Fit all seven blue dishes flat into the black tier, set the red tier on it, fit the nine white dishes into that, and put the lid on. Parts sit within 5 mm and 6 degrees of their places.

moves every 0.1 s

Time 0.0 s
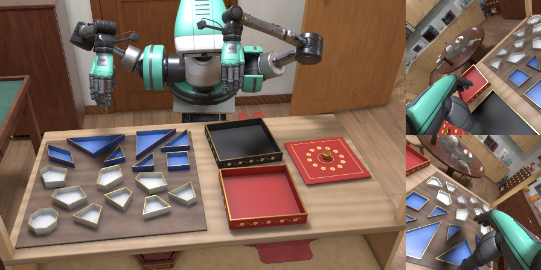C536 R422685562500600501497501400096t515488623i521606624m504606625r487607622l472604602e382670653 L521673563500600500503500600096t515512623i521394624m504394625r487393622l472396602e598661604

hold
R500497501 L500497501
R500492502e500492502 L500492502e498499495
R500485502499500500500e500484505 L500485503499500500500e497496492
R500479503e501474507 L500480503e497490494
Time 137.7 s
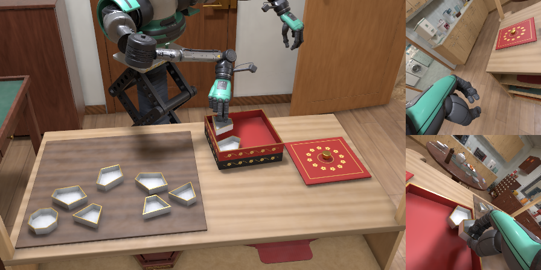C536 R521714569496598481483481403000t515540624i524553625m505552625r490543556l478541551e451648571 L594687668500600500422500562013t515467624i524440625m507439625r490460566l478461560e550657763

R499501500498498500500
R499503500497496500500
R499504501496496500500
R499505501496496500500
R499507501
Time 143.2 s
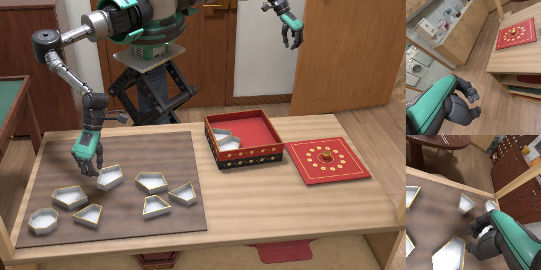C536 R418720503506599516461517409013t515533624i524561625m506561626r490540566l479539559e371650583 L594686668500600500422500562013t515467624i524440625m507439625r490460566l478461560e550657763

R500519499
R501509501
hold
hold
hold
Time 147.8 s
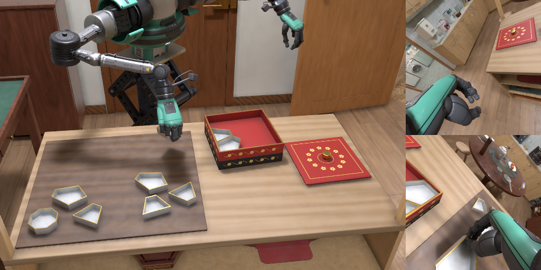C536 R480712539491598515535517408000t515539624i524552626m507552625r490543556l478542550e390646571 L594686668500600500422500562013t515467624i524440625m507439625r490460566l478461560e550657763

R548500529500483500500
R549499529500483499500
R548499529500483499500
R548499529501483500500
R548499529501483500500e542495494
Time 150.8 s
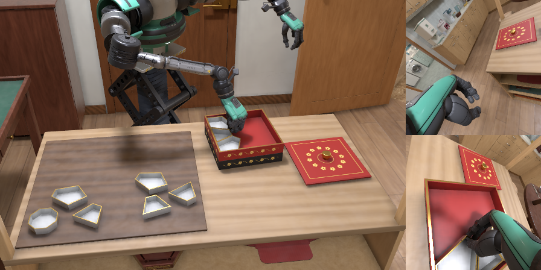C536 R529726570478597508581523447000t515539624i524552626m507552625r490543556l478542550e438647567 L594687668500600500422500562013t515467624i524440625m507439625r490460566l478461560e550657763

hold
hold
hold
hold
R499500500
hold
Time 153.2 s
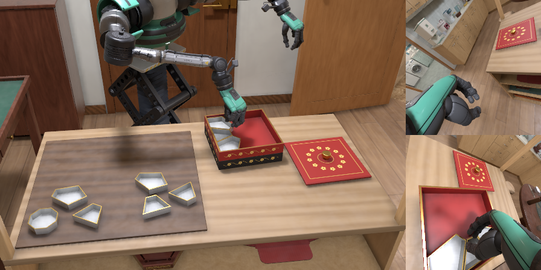C536 R527715566478597508581522445014t515532625i524561626m507561626r490541565l478539558e433643566 L594687668500600500422500562013t515467624i524440625m507439625r490460566l478461560e550657763

R477495449500506498500l501500501e475499496
R476499446500507498500e478501497
R476500445499507498500r500500501e480503498
R476499446499506497500e483502499
R475500446499506497500
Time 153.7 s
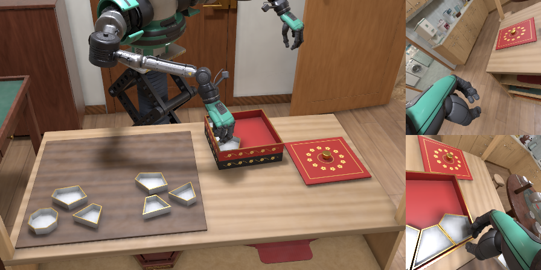C536 R515714539483598509575519436014t515532625i524561626m507561626r490540566l479539559e422644564 L594687668500600500422500562013t515467624i524440625m507439625r490460566l478461560e550658763

R476499447498507498500
R476500447498507498500
R477500446499506498500
R476500446499506498500e501502500
R476500446498507498500
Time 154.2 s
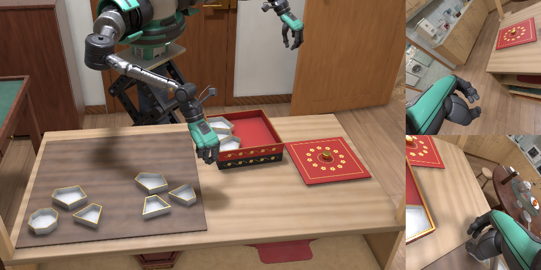C536 R503714511488599510567516428014t515532625i524561626m507561626r490540566l479539559e419646564 L594687668500600500422500562013t515467624i524440625m507439625r490460566l478461560e550657763

R476499447498507498500
R476501447498507498500
R480510457498505498500
R489524474498503498500
R496530489498501498500
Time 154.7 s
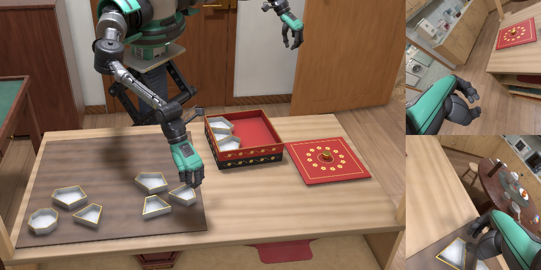C536 R493719488492599509561512421014t515532625i524561626m507561626r490540566l479539559e427652565 L594687668500600500422500562013t515467624i524440625m507439625r490460566l478461560e550657763

R499525497
R500515499
R500507500
hold
hold
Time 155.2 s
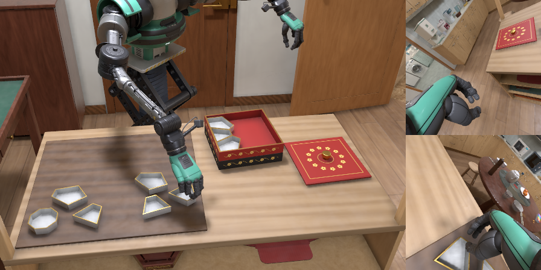C536 R493726487493600507561510421014t515532625i524561626m507561626r490540566l479539559e428655565 L594687668500600500422500562013t515467624i524440625m507439625r490460566l478461560e550657763

hold
R500504501
R501509501500501500500
R501517501
R501520500
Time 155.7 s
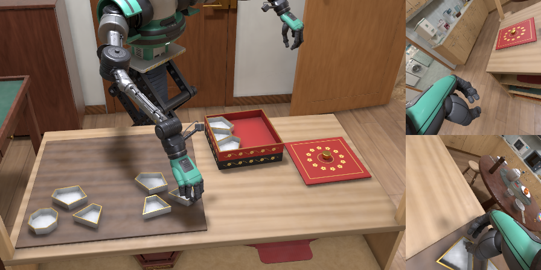C536 R493731487493600507560510420014t515532625i524561626m507561626r490540566l479539559e430657566 L594687668500600500422500562013t515467624i524440625m507439625r490460566l478461560e550657763

R500518500
R500512500
hold
hold
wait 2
Rt500504500i499496500m499496500
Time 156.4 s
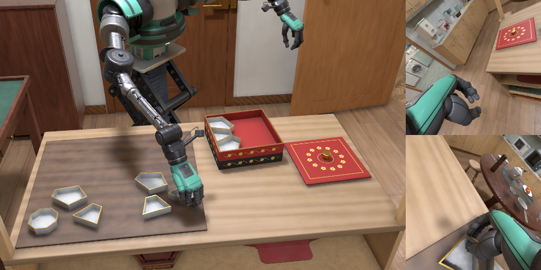C536 R493735487493600507560510421014t515532625i524561626m507561626r490540566l479539559e432660567 L594687668500600500422500562013t515467624i524440625m507439625r490460566l478461560e550657763

Rt500506500i499494500m499494500
Rt500506500i500493500m500494500
Rt500506500i500493500m500494500
Rt500505499m500495499
Ri499496498m500498498
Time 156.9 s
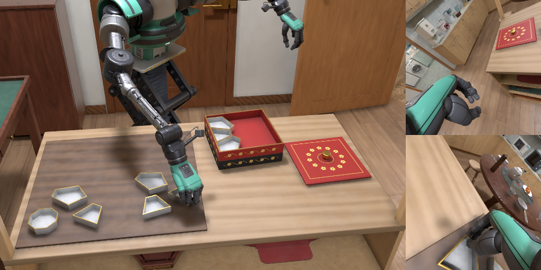C536 R493735487493600507560510420001t515538625i524554627m506554626r490540566l479539559e432660567 L594687668500600500422500562013t515467624i524440625m507439625r490460566l478461560e550657763

R500499500t501512495i498494496m500495496r500500498l500500498
R500492500t502520492i498491496m499492496r500500497
R500481500t502520491i498491496m499491496r500500497l501500497e492486497
R499469501t502519492i498490496r500500497
R499460502r500500497l501500498
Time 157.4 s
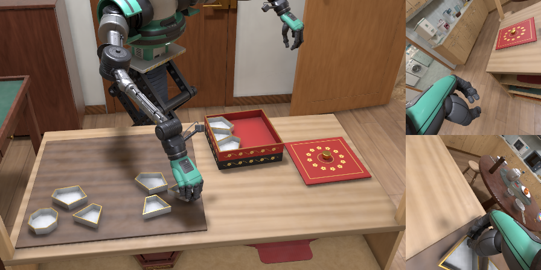C536 R493731487493600507560510420000t515540624i524553625m506553625r490540563l479540557e429656565 L594687668500600500422500562013t515467624i524440625m507439625r490460566l478461560e550658763

R503454509500501500500r500500497l500500498
R509455518500502500500r500500497l500500498
R516470532500504500500
R522488544501506500500r500501497l500501498e487484500
R526498551501507500500e493489500
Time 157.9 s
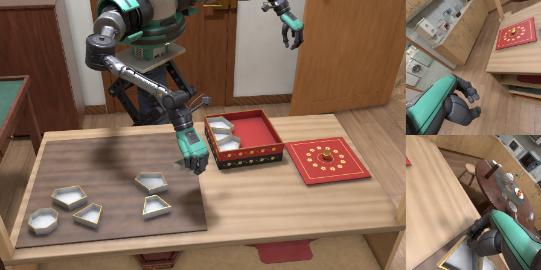C536 R497712496494600506556509418000t515540624i524552625m506553625r490540559l479540554e419646564 L594687668500600500422500562013t515467624i524440625m507439625r490460566l478461560e550657763

R527499552501507500500e499493500
R526501553501508501500t503520492r500501499l500501499e505496500
R526500552501508500500e510495500
R526500552501507500500e515496500
R526500551501507500500r499501499l500501499e517495501
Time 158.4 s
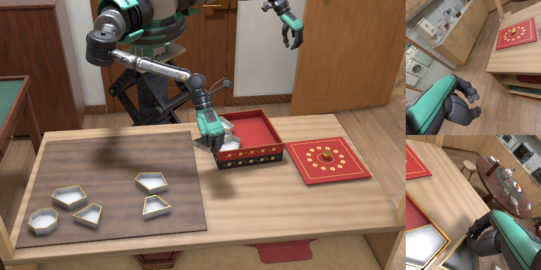C536 R512712526495600507544509410000t515540624i524552625m506553625r490542557l478541552e422643565 L594687668500600500422500562013t515467624i524440625m507439625r490460566l478461560e550657763

R526499551500508500500
R526499551500508500500
R526500552501507501500
R526500551501507501500e533498506
R526500551501507500500e535496508
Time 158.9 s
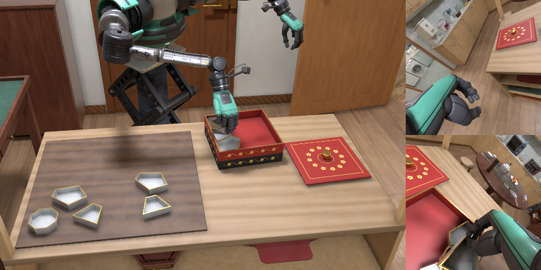C536 R526712552496600508531509405000t515540624i524552625m506553625r490542556l478542551e435642566 L594687668500600500422500562013t515467624i524440625m507439625r490460566l478461560e550657763

R525500550500507500500e538496511
R523500545500507500500
R519500538500506500500
R512505526
R507507515501502500500
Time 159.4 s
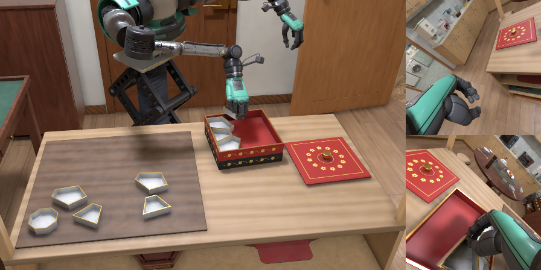C536 R536713574497600507521508403000t515540624i524552625m506553625r490542556l478542551e451641572 L594687668500600500422500562013t515467624i524440625m507439625r490460566l478461560e550657763

R503505505
R501502501
hold
hold
R500502500500501501500
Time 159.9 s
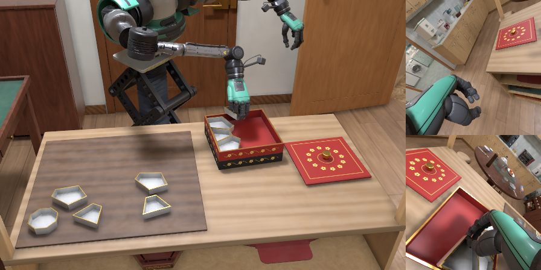C536 R537714575497600508520509402000t515540624i524552625m506553625r490542556l478542551e453642572 L594687668500600500422500562013t515467624i524440625m507439625r490460566l478461560e550657763

R499505499499503502500
R499509499
R499510498
R500512499
R500513500
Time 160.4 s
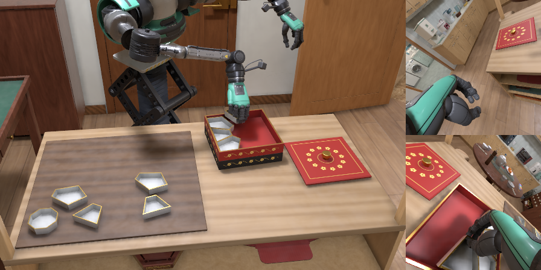C536 R537719574496600508517508402000t515540624i524552625m506553625r490542556l478542551e454645573 L594687668500600500422500562013t515467624i524440625m507439625r490460566l478461560e550657763

R500514500
R499513500
R496511502e500501500
R494507503
R496503503
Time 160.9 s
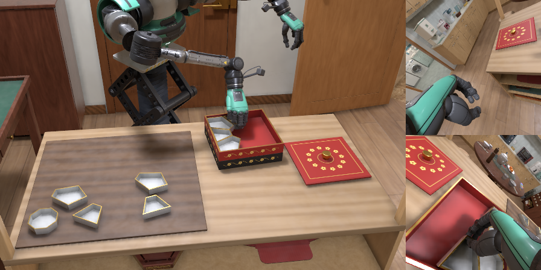C536 R536725575496600507518508402000t515540624i524552625m506553625r490542556l478542551e455647573 L594687668500600500422500562013t515467624i524440625m507439625r490460566l478461560e550657763

R498502501
hold
R500500500
hold
hold
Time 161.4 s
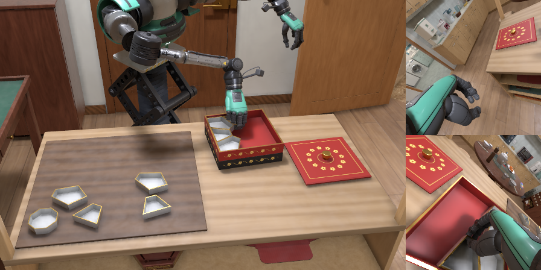C536 R535726575496600507517508402000t515540624i524552625m506553625r490542556l478542551e454647573 L594687668500600500422500562013t515467624i524440625m507439625r490460566l478461560e550657763

Rt502510497i498495498m499495498
Rt500499500i500499500m500499500
Ri500501500m500501500
Rt500499500i500502500m500502500
Rt500499500i500503500m500503500
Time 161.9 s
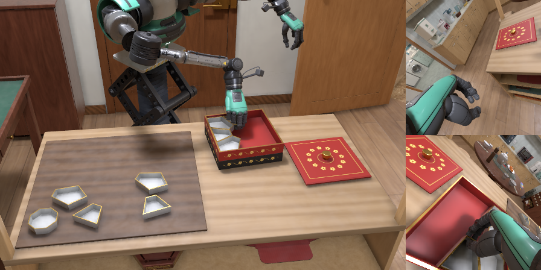C536 R535726575496600508518508402002t515537625i524554626m506555626r490542556l478542551e454647573 L594687668500600500422500562013t515467624i524440625m507439625r490460566l478461560e550657763

Rt500498500i500503500m500503500
Rt500495500i500506500m500505500r500500503l501498502
Rt500497500r500499504l500499502
Rt500498500r501497504l500499504
Ri499501500r500499505l500499503
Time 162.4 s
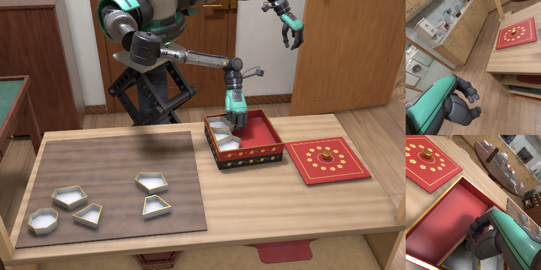C536 R535726575496600508518508402012t515533625i524560625m506560626r490541560l478541553e454647573 L594687668500600500422500562013t515467624i524440625m507439625r490460566l478461560e550657763

R500496500r500500504l501498504
R500487500r500501503
R496478498500502500500r500500502l501499503
R488470495500504500500r500500502
R476473488500508500500l500500502
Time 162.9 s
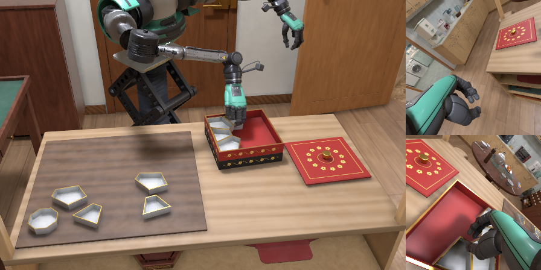C536 R534720575496600508516508402013t515533625i523561625m506560626r490541565l479539558e452644572 L594687668500600500422500562013t515467624i524440625m507439625r490460566l478461560e550657763

R462485480500513500500e469491488
R452496474501517500500e462495487
R448500473501518500500e458498488
R449501473501518500500e457501490
R449500473501518500500e460501494
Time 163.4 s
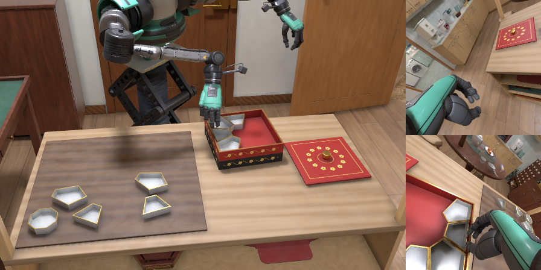C536 R513714563499600509491509401013t515533625i523561625m506560626r490541566l478539560e432641566 L594687668500600500422500562013t515467624i524440625m507439625r490460566l478461560e550658763

R449500473501518500500
R449499473501518500500
R448502473501518501500
R450501473501518501500
R450500473501518500500
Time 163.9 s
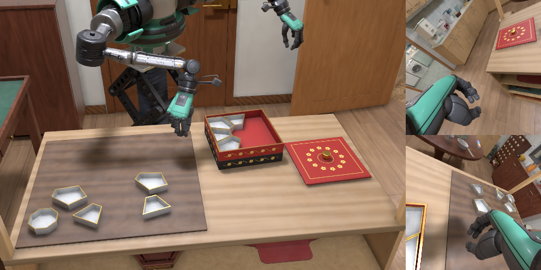C536 R484714548503599510456510411013t515533625i523561625m506560626r490541566l478539560e410643565 L594687668500600500422500562013t515467624i524440625m507439625r490460566l478461560e550657763

R450500474501518500500
R449500473500518500500
R449500473500518500500
R449500473500518499500
R450500474500518499500
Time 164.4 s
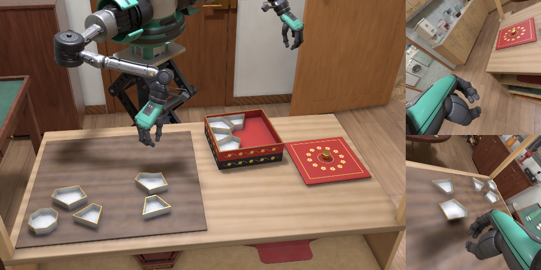C536 R458714534507599510430512429013t515533625i523561625m506560626r490541566l478539560e391646570 L594687668500600500422500562013t515467624i524440625m507439625r490460566l478461560e550657763

R450500473500518500500
R450500473501518500500
R449500473501518500500
R449500474500518499500
R450500474500518499500
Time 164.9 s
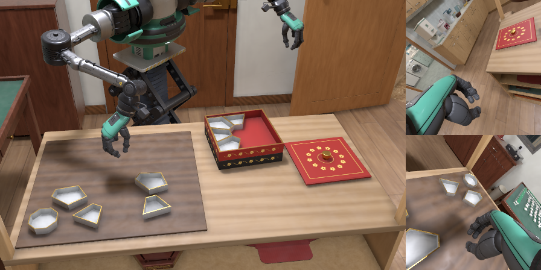C536 R432714520511599508412514455013t515533625i523561625m506560626r490541566l478539560e380647576 L594687668500600500422500562013t515467624i524440625m507439625r490460566l478461560e550657763

R450500474500518500500e490504507
R449500473500518500500e494504505
R450500473500518500500e497503503
R450499473499518499500e501500500
R450500474499518500500e504499498
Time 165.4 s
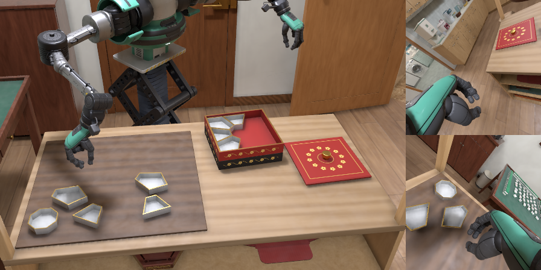C536 R406714505515599504402515486013t515533625i523561625m506560626r490541566l478539560e377649578 L594687668500600500422500562013t515467624i524440625m507439625r490460566l478461560e550658763

R449500474499518500500
R450502474500518500500
R459509478500514500500
R475522486499509500500
R489527493499504500500
